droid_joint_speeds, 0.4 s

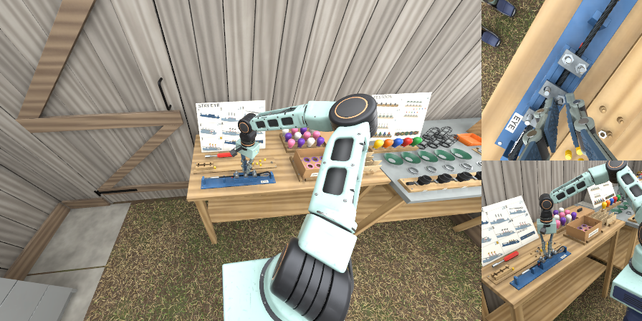R joints 39 64 64 100 -65 62 91, 542 32 81, 1 0 -100, 68 73 1, 12. Torso joints 439. Base. Camera -1 126 726, 68 -8 -73, -12 -99 0

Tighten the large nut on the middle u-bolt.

[-0.02, -0.07, -0.08, 0.01, 0.09, -0.07, 0.49, 0.94, -0.001, 0.000, 0.000, 0.000]
